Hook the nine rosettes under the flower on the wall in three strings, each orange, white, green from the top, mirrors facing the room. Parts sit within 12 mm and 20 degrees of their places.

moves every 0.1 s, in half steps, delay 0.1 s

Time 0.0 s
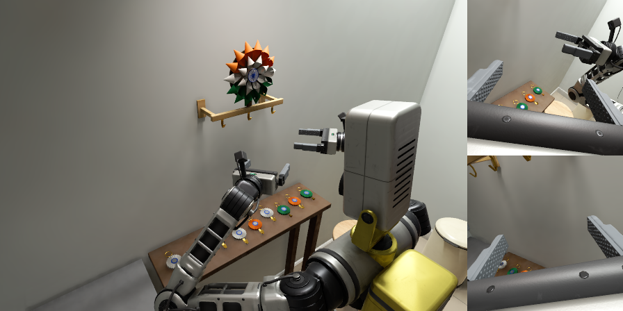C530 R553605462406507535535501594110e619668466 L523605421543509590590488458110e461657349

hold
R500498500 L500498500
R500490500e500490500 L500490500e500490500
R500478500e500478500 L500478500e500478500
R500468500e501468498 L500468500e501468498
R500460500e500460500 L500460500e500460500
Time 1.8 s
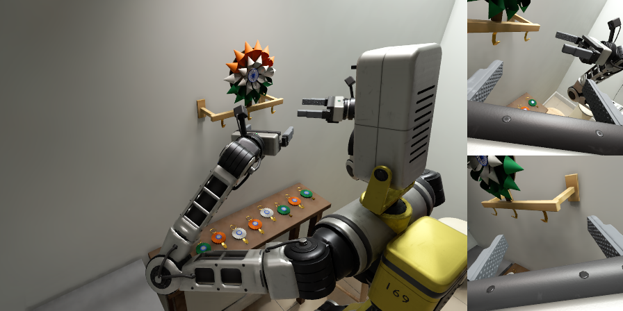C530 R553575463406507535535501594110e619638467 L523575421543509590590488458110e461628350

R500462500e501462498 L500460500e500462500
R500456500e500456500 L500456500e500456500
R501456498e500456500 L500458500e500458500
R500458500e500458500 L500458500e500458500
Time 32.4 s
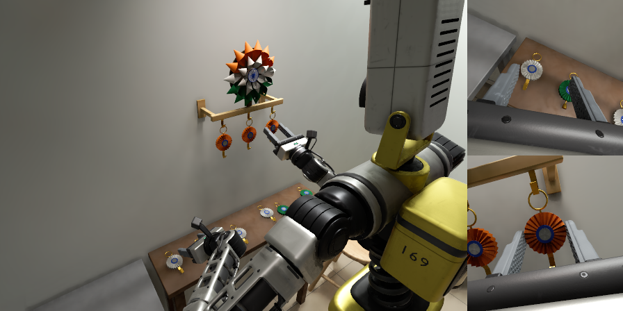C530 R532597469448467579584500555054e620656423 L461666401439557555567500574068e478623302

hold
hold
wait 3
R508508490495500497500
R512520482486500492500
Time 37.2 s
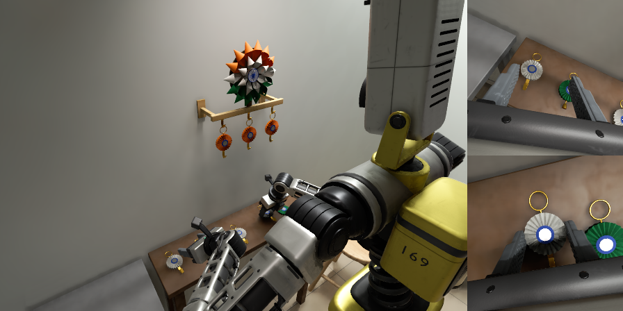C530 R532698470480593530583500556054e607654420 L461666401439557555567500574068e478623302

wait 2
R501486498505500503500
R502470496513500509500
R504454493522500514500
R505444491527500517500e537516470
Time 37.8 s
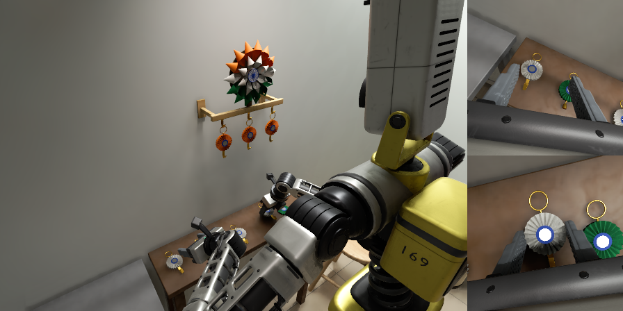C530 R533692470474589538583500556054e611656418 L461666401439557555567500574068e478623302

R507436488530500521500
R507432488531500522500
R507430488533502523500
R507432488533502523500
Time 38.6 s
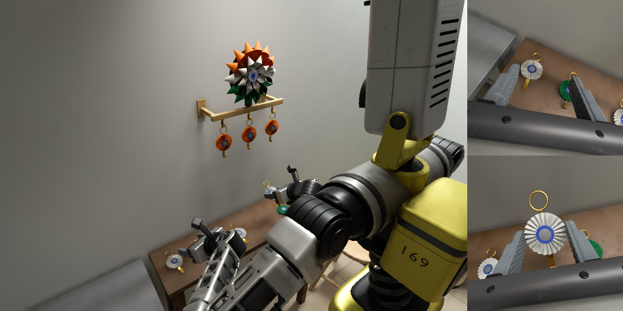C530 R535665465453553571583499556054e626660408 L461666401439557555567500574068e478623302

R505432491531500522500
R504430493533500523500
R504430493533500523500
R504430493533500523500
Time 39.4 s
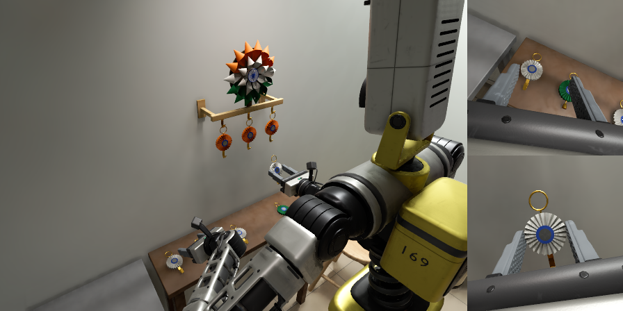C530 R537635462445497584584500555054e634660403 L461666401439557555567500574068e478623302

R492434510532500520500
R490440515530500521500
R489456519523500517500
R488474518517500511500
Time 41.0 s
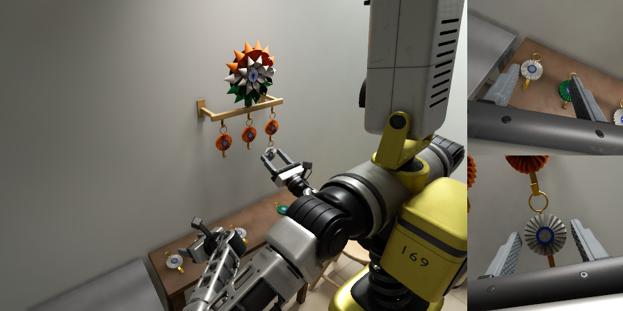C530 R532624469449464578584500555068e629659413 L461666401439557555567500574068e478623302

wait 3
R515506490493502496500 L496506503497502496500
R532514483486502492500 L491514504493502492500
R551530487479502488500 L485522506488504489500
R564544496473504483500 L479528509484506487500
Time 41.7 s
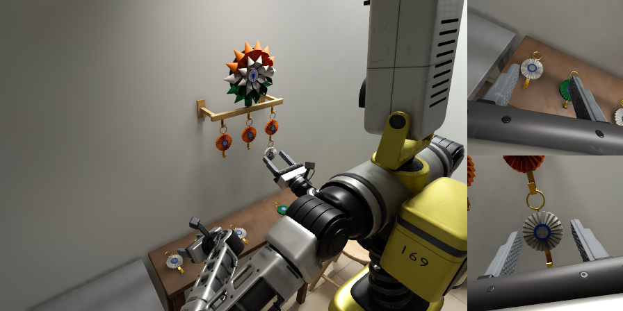C530 R535625467449469580584501554068e632659410 L460668402441560554567500574068e477622303

R571554507469504481500 L475528512484506484500
R574558515468504480500 L474528513484506484500
R574560520465504481500 L473530512482506483500
R573562522465506481500 L473530512482506483500
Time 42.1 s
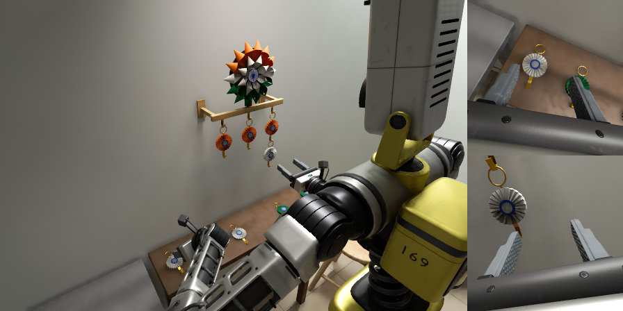C530 R550636468448494585585501552068e646658404 L455674404450572548570501571068e474621307

R572564523466506479500 L474530511483506481500
R570564527466504479500 L475532512483506481500
R569562529465504481500 L475530512484506484500
R569564529467506482500 L477532513484506484500
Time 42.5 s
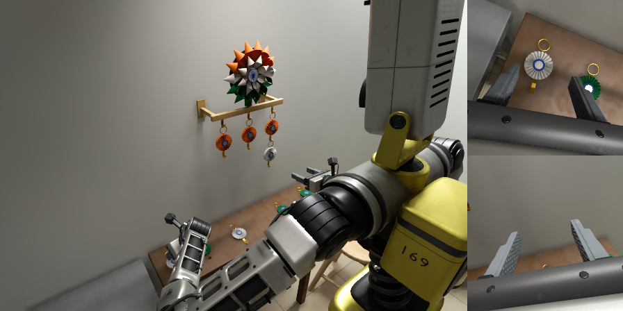C530 R567651474453527584587501549068e662650409 L449681407464585539574501567068e471623316

R567562528467506482500 L478532511484506484500
R561556529469504481500 L482532508484504484500
R548544524476502485500 L488526505486504488500
R534532517482502490500 L494520503490504492500
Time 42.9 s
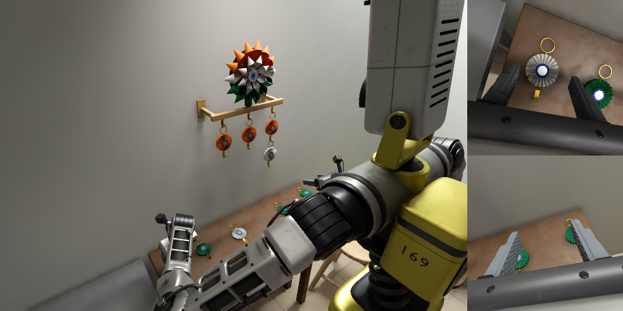C530 R580663480461551576589500546068e671642417 L445688409475592529577500564068e471626324

R518518508489502494500 L497510501496502495500
hold
R500502500
hold
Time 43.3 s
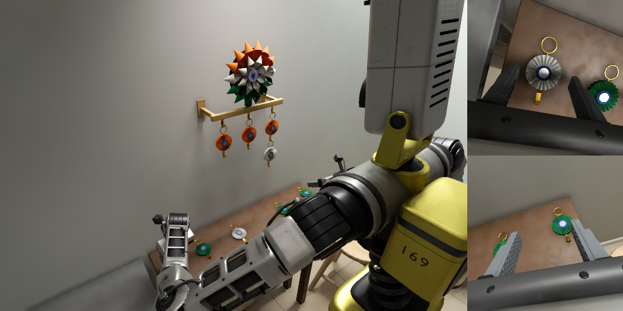C530 R584666482463557573589500545068e672641418 L444690410478594527578500563068e471626325

L500504500
L497518501500498500500
L496532503500496500500
L498536504
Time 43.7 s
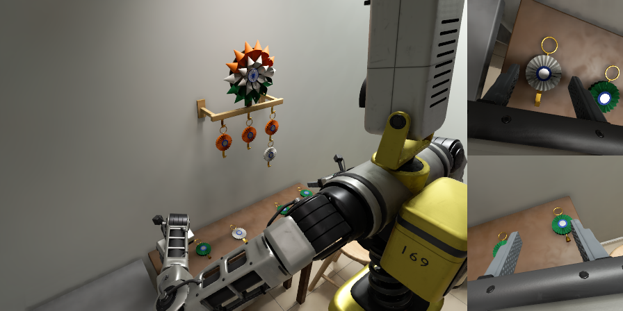C530 R584667481463557573589500545068e672641418 L444692410478594527577500564068e472628326

L499530502
L500518500
L498508499
hold
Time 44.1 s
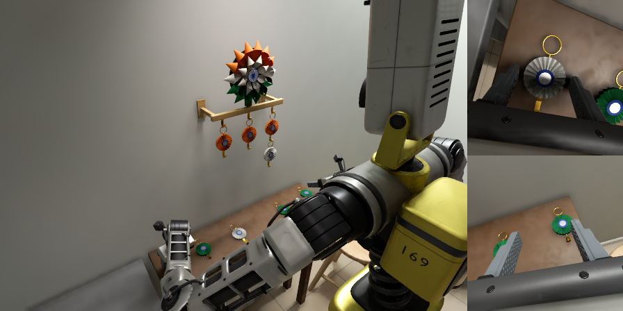C530 R584667481463557573589500545068e672641418 L444698410478594526576500564068e473629327

hold
L500500500500500500483
hold
hold
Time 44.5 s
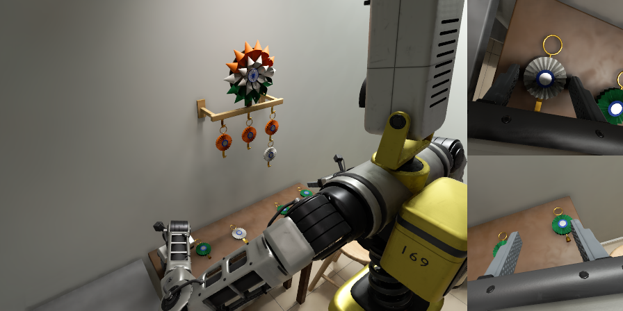C530 R584666481463557573589500545068e672641418 L444698410478594527576500564055e473629327

hold
hold
L500500500500500500495
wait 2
L507484504506500506500
L515468506513500509500
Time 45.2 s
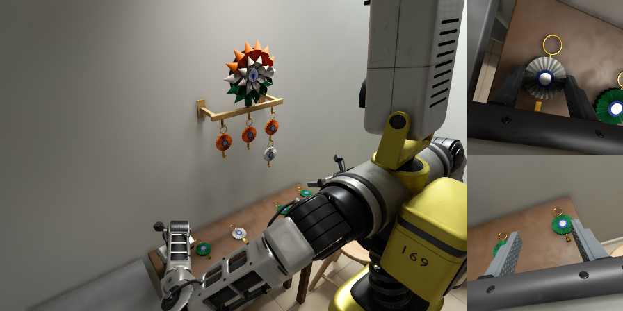C530 R584666481463557573589500545068e672641418 L444698410478594527576500564054e473629327

L526452507521502516500
L537444511526502519500
L544436515529502523500
L547432519530502524500e514500462
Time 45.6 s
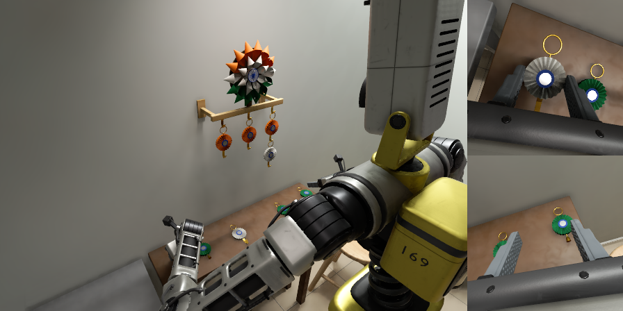C530 R584666481463557573589500545068e672641418 L450687412467585542577499564054e473627320

L549432518530504524500e518508467
L550432521531504522500
L548432520532502525500
L548432520532502525500
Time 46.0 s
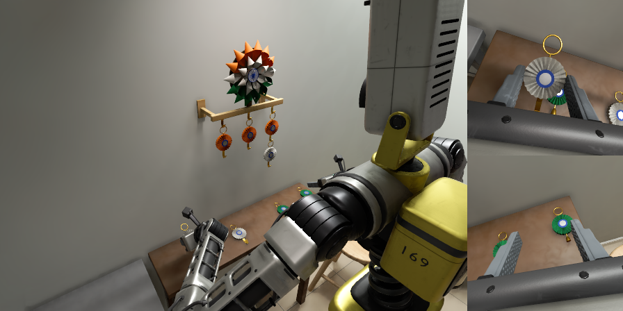C530 R584667481463557573589500545068e672641418 L461672416455566560579498561054e476628312

L550434521532502525500
L549432523532502525500
L547432523532502525500
L547432523532504525500
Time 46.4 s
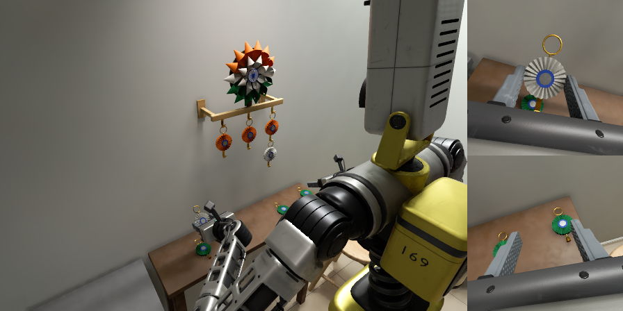C530 R584666481463557573589500545068e672641418 L473656421446538575580498559054e484636310

L548432524532504525500
L548432524530502524500
L545432527530502524500
L544432529532502525500
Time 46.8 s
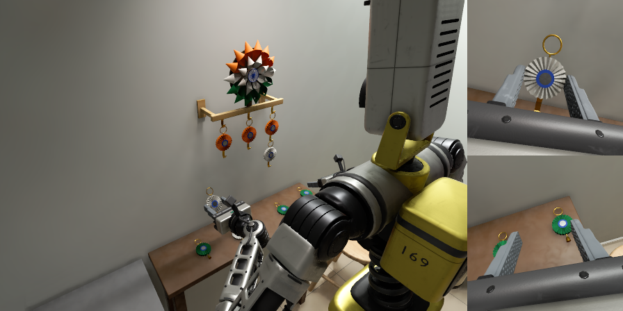C530 R584666481463557573589500545068e672641418 L482643425443514581582498558054e490642312

L541430529532504525500
L540430531532504525500
L534434534530502524500
L525438537530502521500
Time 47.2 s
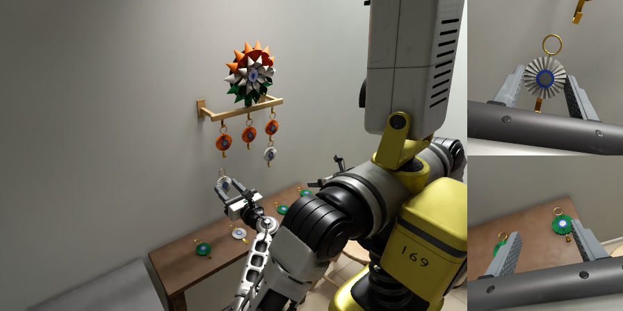C530 R584666481463557573589500545068e672641418 L491627433445481581583499556054e499651321

L511452534523502517500
L497470530516502513500
L487486527510502508500
L483500527
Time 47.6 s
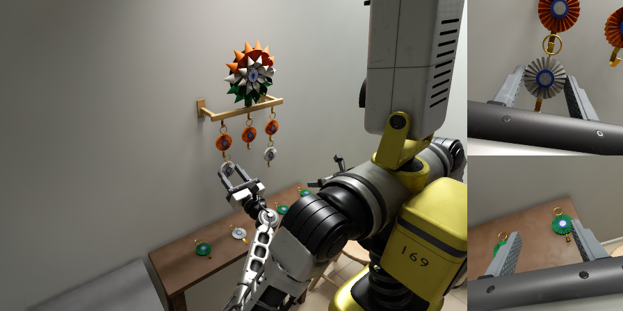C530 R584666481463557573589500545068e672641418 L492619439449466579584500555054e499652327

L488510518
L494516511
L499520502
L501520498
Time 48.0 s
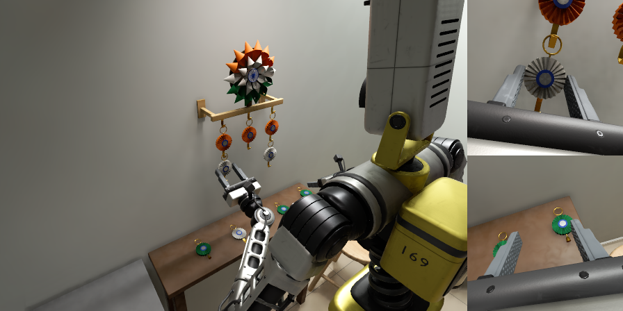C530 R584666481463557573589500545068e672641418 L490622442449465579584500554054e499652330

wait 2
L500500500
hold
L500500500500500500514
hold
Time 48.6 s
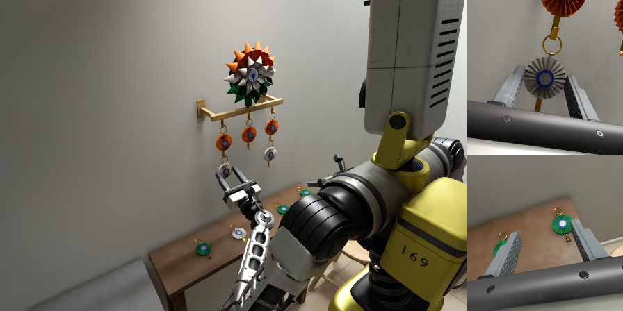C530 R584666481463557573589500545068e672641418 L490624442449465579584500554054e499652330

hold
hold
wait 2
L508504490493500496500
L513510480486500492500
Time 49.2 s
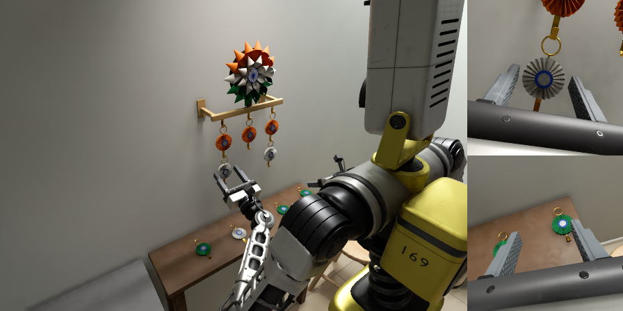C530 R584666481463557573589500545068e672641418 L490624442449465579584500554068e499652330

L522520473480500487500
L525534471475500484500
L528544470471500482500
L527550472471500482500
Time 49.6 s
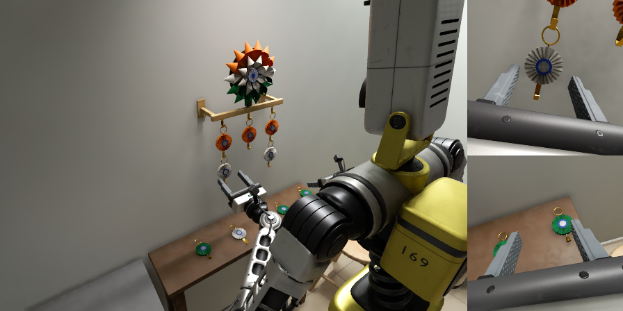C530 R584666481463557573589500545068e672641418 L495629436447484583584501554068e502653323

L527554476470500479500
L525556480470500479500
L522558480469500481500
L521558482469500481500
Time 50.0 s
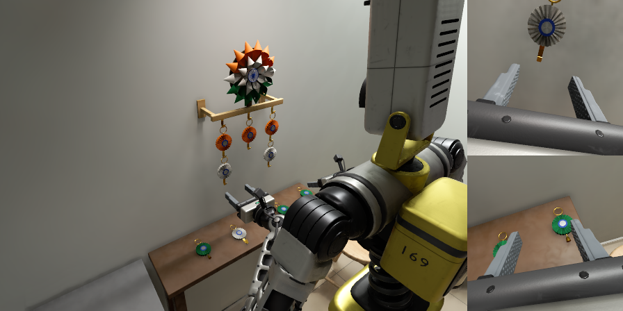C530 R584666481463557573589500545068e672641418 L500639431446507584584500554068e504653320

L522560485468500480500
L521562487469500478500
L517562489470500479500
L516562491469500481500
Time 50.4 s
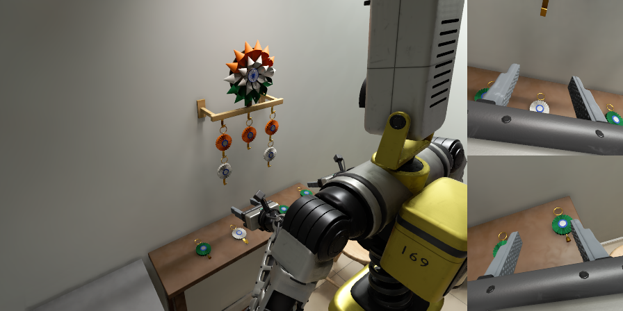C530 R584666481463557573589500545068e672641418 L504652428449534579584500554068e506654320

L515564494469500481500
L513564498469500481500
L510564503470500479500
L508564507469500478500
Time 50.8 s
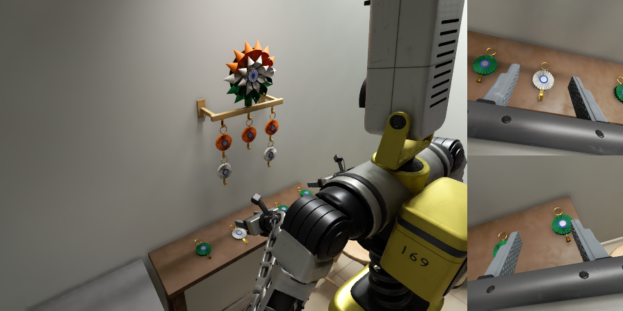C530 R584666481463557573589500545068e672641418 L507666427456557569584501554068e508655324

L502564513468500480500
L498562517469500481500
L491558525469500481500e503504557
L484552532470500479500e502500567
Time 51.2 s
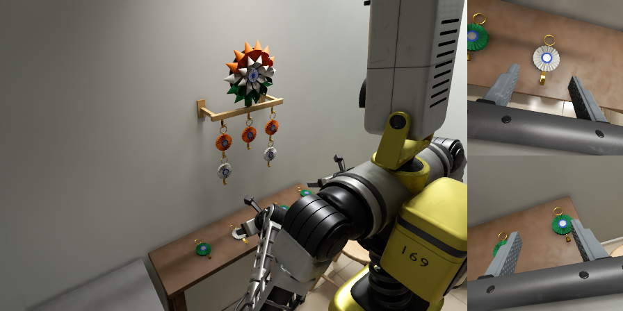C530 R584666481463557573589500545068e672641418 L508681430467580551584501554068e508657336

L480540541470500479500e495494575
L477528542473500483500e492488578
L480516537478502486500e493486567
L484510525485500490500
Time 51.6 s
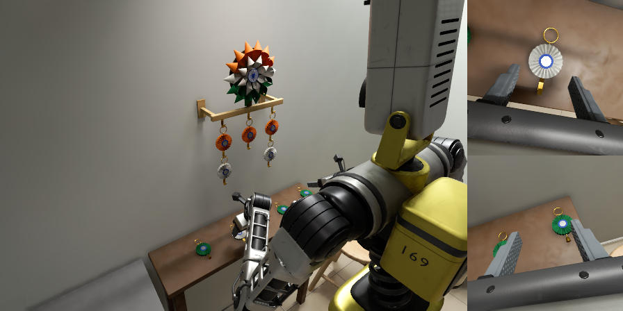C530 R584666481463557573589500545068e672641418 L504689437478591535584500554068e507655348

L491504513492500493500
hold
hold
L500500500
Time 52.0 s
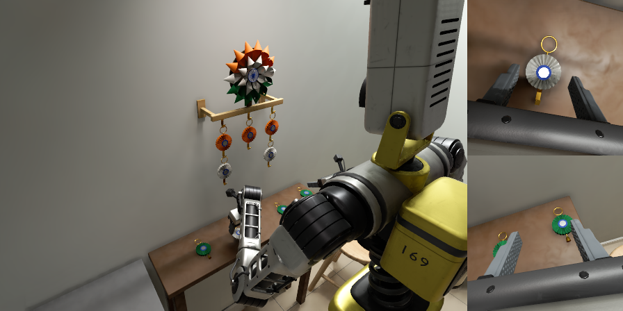C530 R584667481463557573589500545068e672641418 L502690441483595528585500553068e507654355

L500502500
L496518503500498500500
L495534504500496500500
L498536504
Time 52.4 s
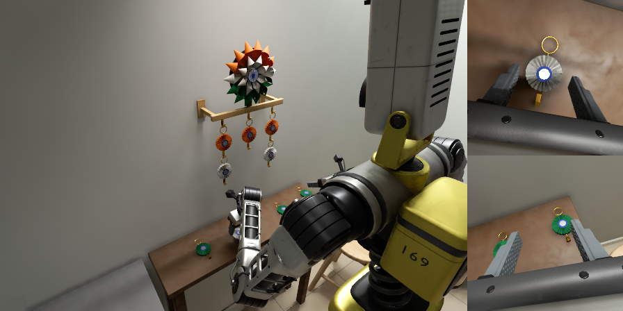C530 R584666481463557573589500545068e672640418 L502692441483595528584500554068e507654355

L501530503
L500518500
L500508500
hold
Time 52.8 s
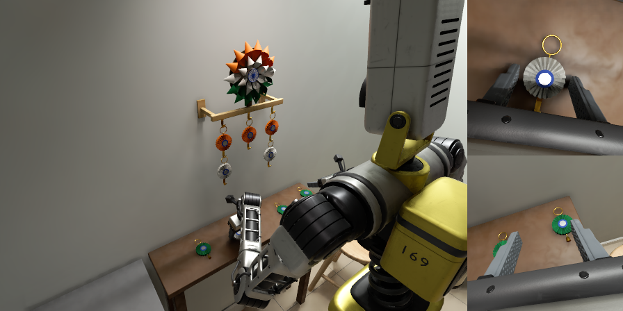C530 R584666481463557573589500545068e672640418 L501698441482594528584500554068e508654355

hold
L500500500500500500483
hold
hold
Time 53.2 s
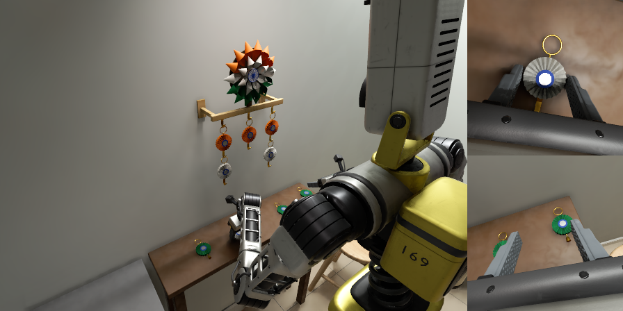C530 R584666481463557573589500545068e672640418 L501698441482594528584500554055e508654355

hold
hold
L500500500500500500495
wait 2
L502486501506500506500
L504470500513500509500
L509454500522500514500
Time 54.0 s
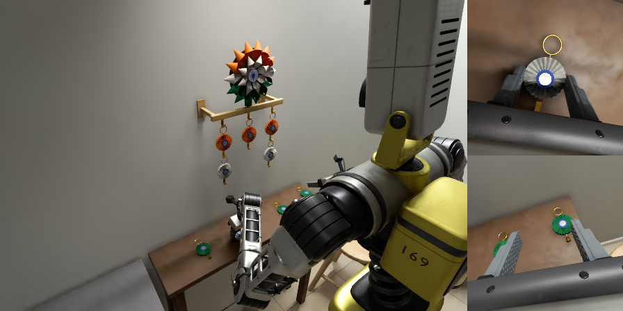C530 R584667482463557573589500545068e672640418 L502697442481594529584500554054e508654354

L512444500527500517500
L515436501530500521500e509510464
L515432501531500522500e511510467
L517430502531500522500e510508469
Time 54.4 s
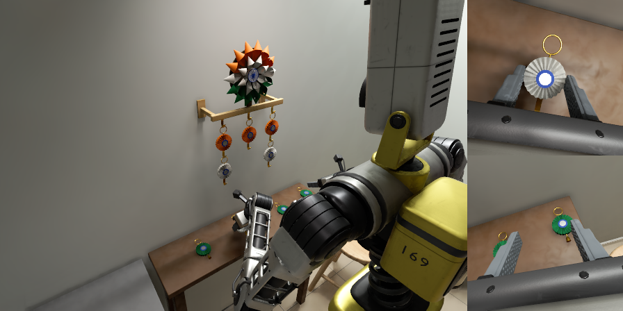C530 R584667481463557573589500545068e672641418 L505684442469582548584500554054e509656345

L515430501533500523500
L516430504534500521500
L516430504534500521500
L514430503533500523500
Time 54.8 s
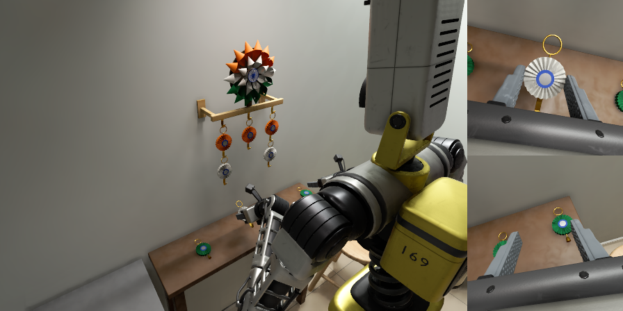C530 R584666481463557573589500545068e672641418 L507670442458564564584500554054e510657341

L514430503533500523500
L515430506531500522500
L514432508531500522500
L514432508533502523500e508502493
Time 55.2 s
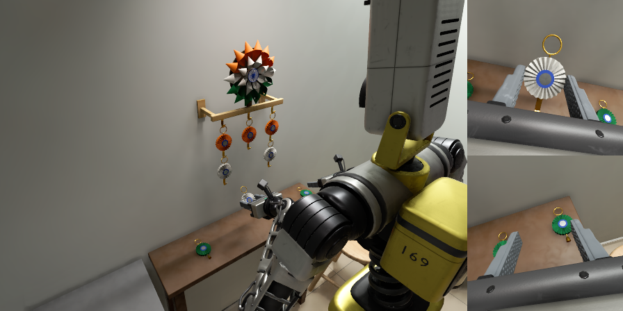C530 R584666481463557573589500545068e672641418 L511655443450540577584501555054e511657338

L512430507533502523500
L513430509534500521500
L511430513534500521500
L507430516533500523500
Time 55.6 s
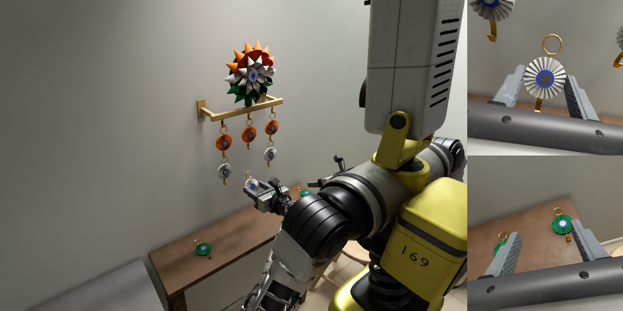C530 R584666481463557573589500545068e672641418 L513640444446512583584501554054e512658338

L505430516533500523500
L500436521531502522500
L496442523528502520500
L491458525524500515500
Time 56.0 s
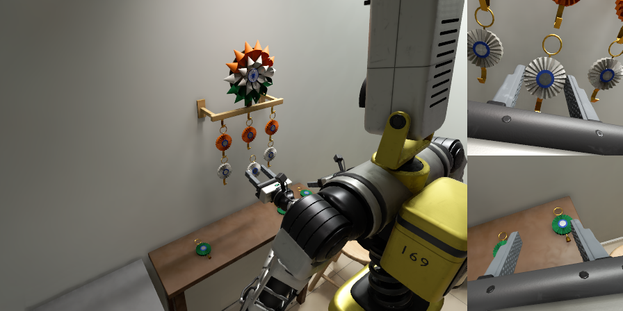C530 R584666481463557573589500545068e672641418 L515626448447483583584501554054e511657342

L489474524518500510500
L485490524511500506500
L482500524
L488510518
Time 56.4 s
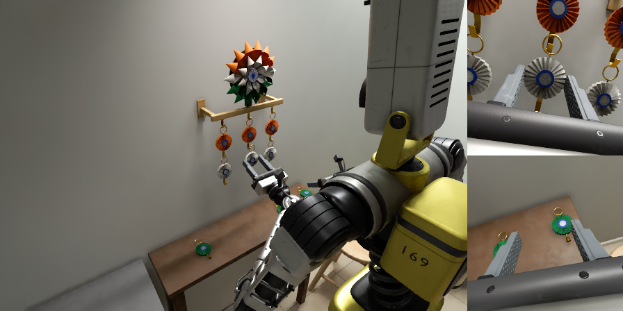C530 R584666481463557573589500545068e672641418 L512619453449467580584501554054e508656348

L494516511
L498520504
L501518498
L501512498
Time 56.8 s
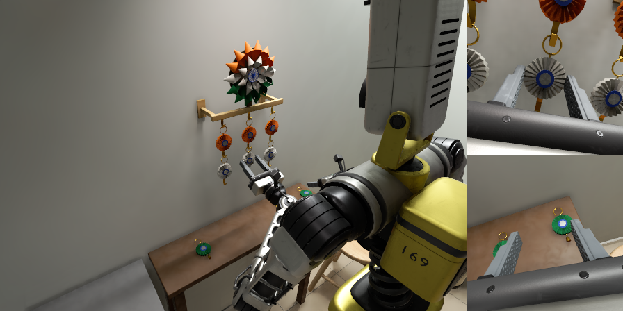C530 R584666481463557573589500545068e672641418 L511622456449467579584501554054e508655349

hold
L500500500
hold
L500500500500500500514
hold
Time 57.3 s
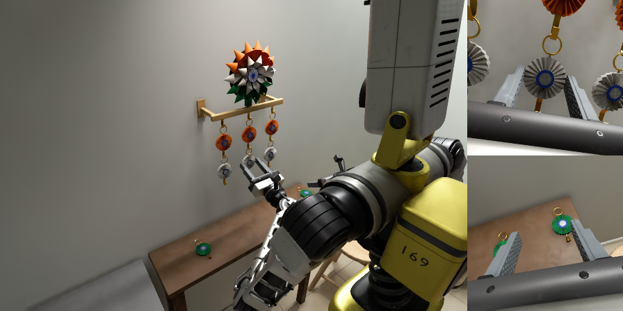C530 R584666481463557573589500545068e672641418 L511624456449467580584501554054e508655348

hold
hold
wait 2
L505504487493500496500
L507512474486500492500
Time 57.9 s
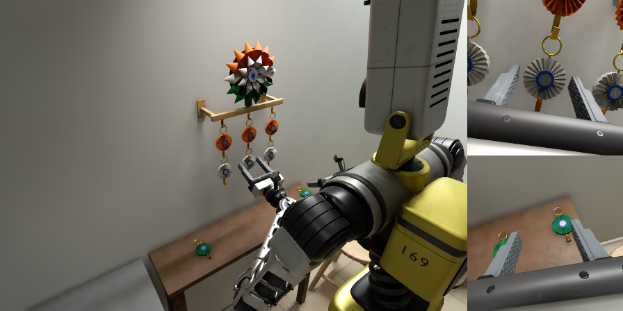C530 R584666481463557573589500545068e672641418 L511624456449467580584501554068e508655348

L502528462478500486500
L490542456474498481500
L478550456470498479500
L470554459469500478500e481494455
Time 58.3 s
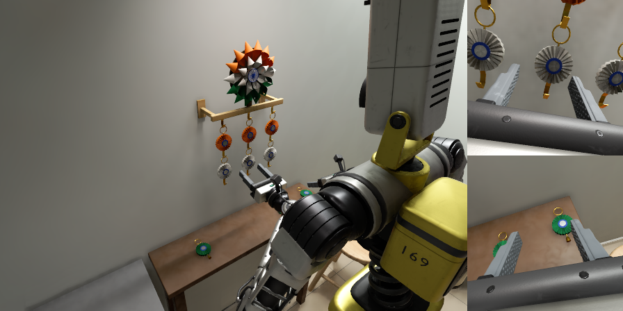C530 R584666481463557573589500545068e672641418 L510630447446487583584501554068e509657338

L466558463467500477500e473490462
L461560467467498477500
L459558471466498479500
L459558471466500479500
